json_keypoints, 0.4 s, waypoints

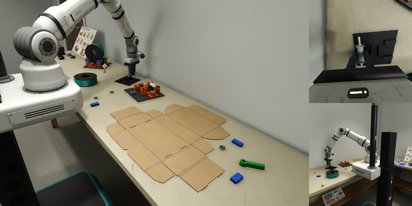R 627 250 854, 0 1 -100, -93 -37 0, 24. Base. Camera -55 -822 1294, 57 68 -46, 78 -62 5
{"arm": {"points": [626.8, 249.5, 973.7, 646.8, 258.2, 853.7, 606.2, 242.0, 853.7]}, "base": [0.0, 0.0, 0.000]}

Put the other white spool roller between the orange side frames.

{"arm": {"points": [627.2, 249.8, 965.2, 647.3, 258.6, 845.2, 606.6, 242.3, 845.2]}}
